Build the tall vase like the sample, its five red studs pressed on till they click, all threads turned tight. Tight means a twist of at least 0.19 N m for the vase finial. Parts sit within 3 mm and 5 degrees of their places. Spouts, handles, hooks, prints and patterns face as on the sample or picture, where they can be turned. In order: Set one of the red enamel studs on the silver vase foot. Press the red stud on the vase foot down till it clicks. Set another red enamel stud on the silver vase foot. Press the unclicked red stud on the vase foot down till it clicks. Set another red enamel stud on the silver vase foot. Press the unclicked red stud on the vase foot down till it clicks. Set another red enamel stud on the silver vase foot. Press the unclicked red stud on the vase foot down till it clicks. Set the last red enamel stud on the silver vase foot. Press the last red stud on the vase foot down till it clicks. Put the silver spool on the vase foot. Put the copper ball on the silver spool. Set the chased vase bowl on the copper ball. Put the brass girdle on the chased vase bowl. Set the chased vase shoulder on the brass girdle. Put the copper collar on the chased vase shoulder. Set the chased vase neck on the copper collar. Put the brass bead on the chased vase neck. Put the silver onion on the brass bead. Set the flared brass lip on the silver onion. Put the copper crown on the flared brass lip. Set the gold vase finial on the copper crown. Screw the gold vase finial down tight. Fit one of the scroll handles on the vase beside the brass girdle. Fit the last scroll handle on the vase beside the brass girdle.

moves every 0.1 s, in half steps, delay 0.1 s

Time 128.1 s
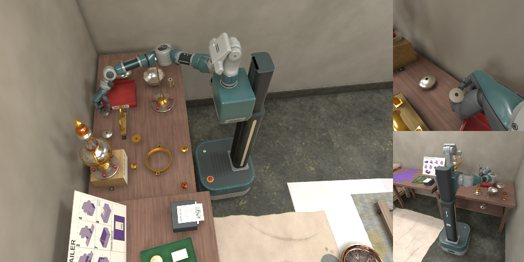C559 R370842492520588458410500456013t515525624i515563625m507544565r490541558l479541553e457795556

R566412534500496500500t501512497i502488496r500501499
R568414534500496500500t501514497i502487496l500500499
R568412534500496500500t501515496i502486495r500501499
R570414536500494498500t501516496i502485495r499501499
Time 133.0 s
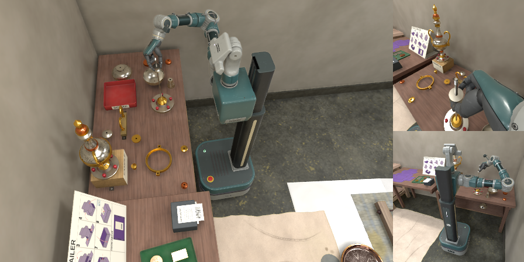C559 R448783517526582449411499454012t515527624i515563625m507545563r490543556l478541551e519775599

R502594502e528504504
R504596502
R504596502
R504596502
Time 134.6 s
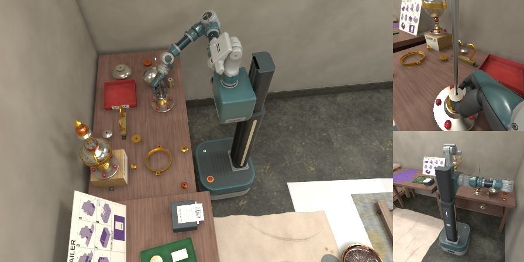C559 R449843517526582449412499453012t515527624i515563625m507545563r490543556l478541551e519776599

hold
Rt500507499i501491498
Rt500501500i500500501
Rt500499500i500501500
Rt500499500i500502500
Rt500498499i500502499
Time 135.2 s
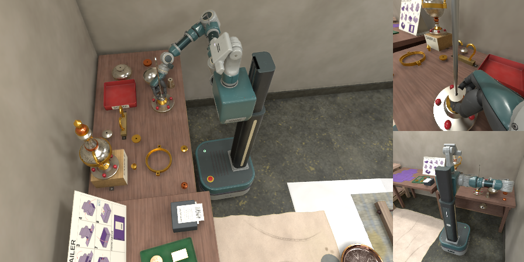C559 R449843517526582449412499453014t515526624i515564626m507545563r490543556l478541551e519776599

Rt500498500i500503500
Rt500491500i500512500m500499504r500500503l500500502
Rt500486501i500516500m499499506r500499504l500499503
Rt500490500i500512499r500498507l501498506
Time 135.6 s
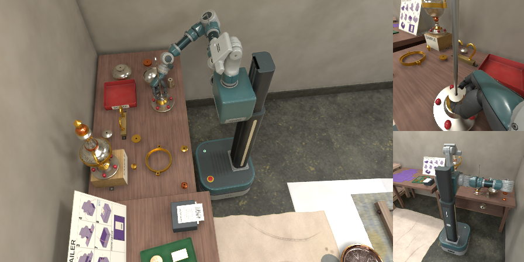C559 R449843517526582450412499453019t515523624i515569626m507545564r490543556l478541551e519776599

Rt500496500i500505500m499500506
Rm500500505r500501503l500500503
Rm500500505r500500502l500500502
R496494508r500500502l500500502
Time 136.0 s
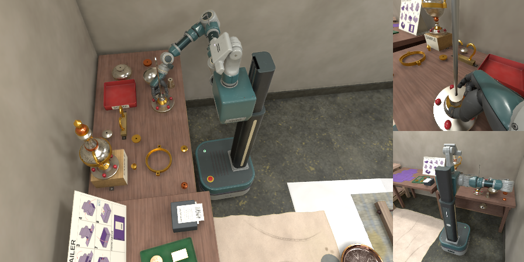C559 R449843517526582450412499453034t515513624i515580626m506544572r490541563l478540557e519776599

R486484529r500499503l501499502
R479478543r500500501
R479478543r500499501
R484484531
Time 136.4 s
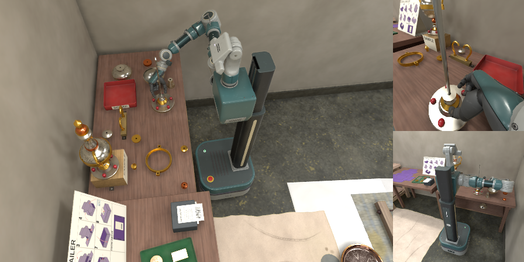C559 R446840523526582450411499453034t515514624i515580626m506544574r490541566l479539559e521775599

R493490514
hold
hold
hold
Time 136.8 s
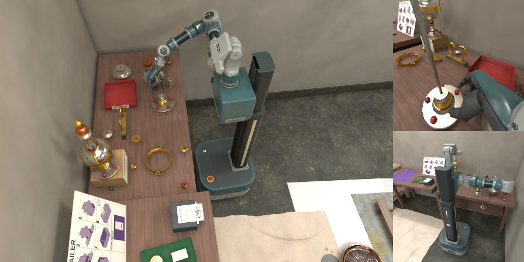C559 R443838527526582450412499453034t515514624i515580626m506544574r490540566l479539559e522775599

hold
R502500498
R502502498
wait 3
R500496498
R500490498e500496502
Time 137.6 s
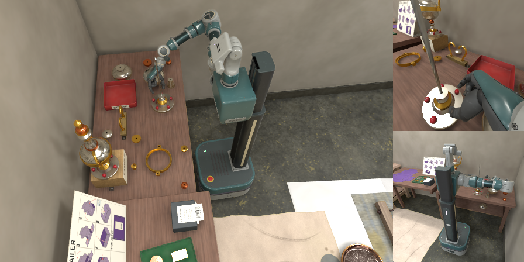C559 R443838527526582450412499453034t515514624i515580626m506544574r490540566l479539559e521775599

R502482498e502486500
R502472498e502474500
R502464498e502468500
R502454498e504466500
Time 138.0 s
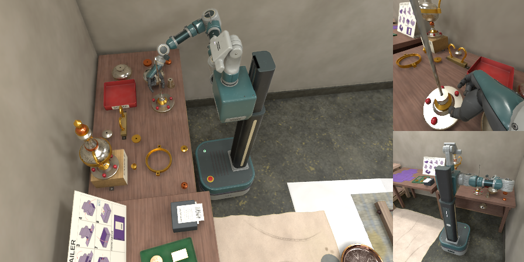C559 R443835527526582450412499453034t515514624i515580626m506544574r490540566l479539559e521772599

R502458498e504466502
R502464498e502466500
R502464498e500466502
R502462498e502464500
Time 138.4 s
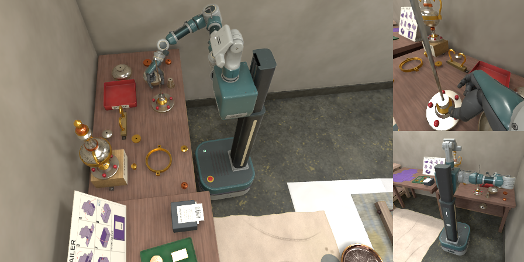C559 R443825527526582450411499453034t515514624i515580626m506544574r490540566l479539559e522763599

R502462498e502464500
R504466498e500466500
R502466498e502466500
R502464498e502466500
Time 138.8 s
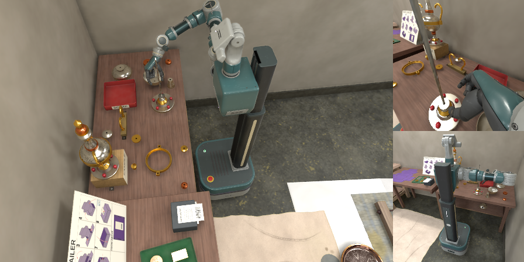C559 R443819527526582450412499453034t515514624i515580626m506544574r490540566l479539559e522758599

R502466498e500468502
R502464498e502466500
R502466498e500464500
R502464498e500464500
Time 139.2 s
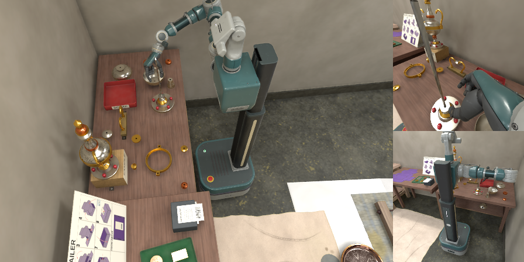C559 R443811527526582450412499453034t515514624i515580626m506544574r490540566l479539559e522751599

R502462498e502464500
R502464498e502466500
R504468498e502468500
R502468498e500470502
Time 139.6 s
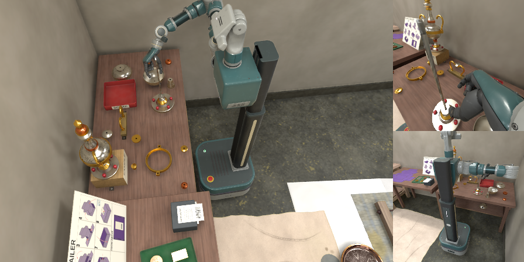C559 R443804527526582450412499453034t515514624i515580626m506544574r490540566l479539559e522743599

R502468498e500468500
R502466498e500466500
R502464498e502464500
R502462498e502464500
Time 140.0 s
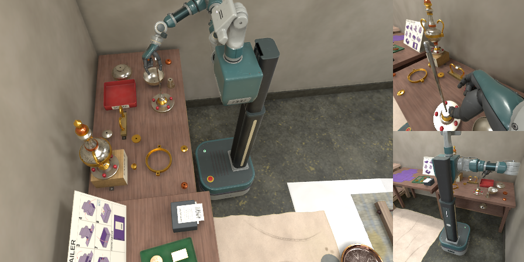C559 R443797527526582450412499453034t515514624i515580626m506544574r490540566l479539559e522736599

R502466498e500466502
R504464498e502466500
R502464498e502464500
R502464498e502464500
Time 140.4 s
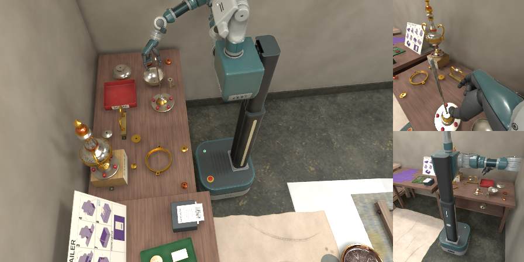C559 R443788527526582450412499453034t515514624i515580626m506544574r490540566l479539559e522727599

R502466498e500466500
R502466498e500466502
R502462498e502464500
R502460498e502464500
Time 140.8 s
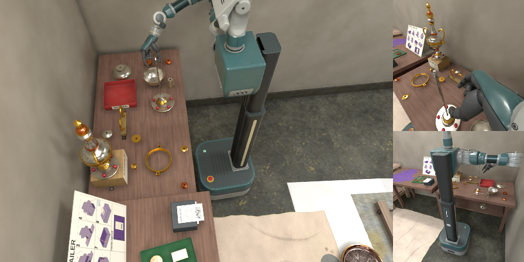C559 R443782527526582450412499453034t515514624i515580626m506544574r490540566l479539559e522721599

R504464498e502466500
R504468498e500466500
R502476498e498466500
R502484498e496476500
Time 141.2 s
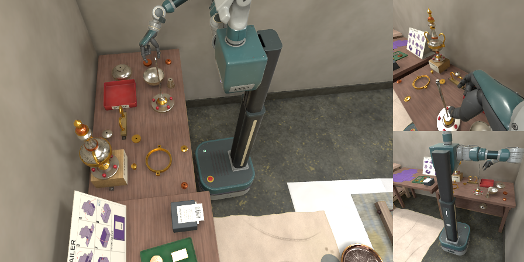C559 R443775527526582450412499453034t515514624i515580626m506544574r490540566l479539559e522714599

hold
R502498498
hold
hold
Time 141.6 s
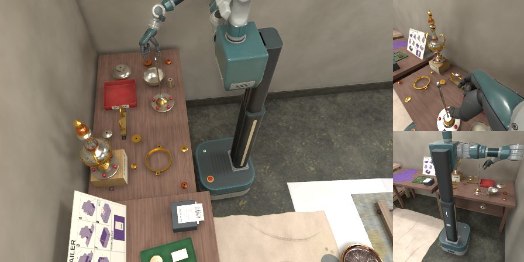C559 R443773527526582450412499453034t515514624i515580626m506544574r490540566l479539559e521710599

R507480492498492500500
R511460483494482502500
R516438473490472503500
R520422463488464501500
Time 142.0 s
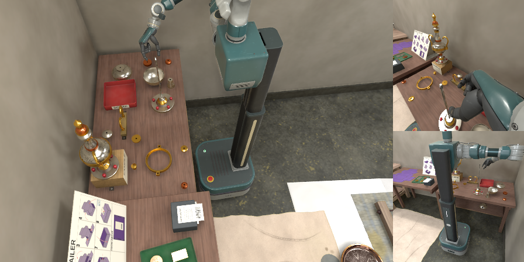C559 R445768525530581450416497446034t515514624i515580626m506544574r490540566l479539559e521711599

R523416447488458499500
R524422430488456499500
R527438414490462501500
R528452402492468500500
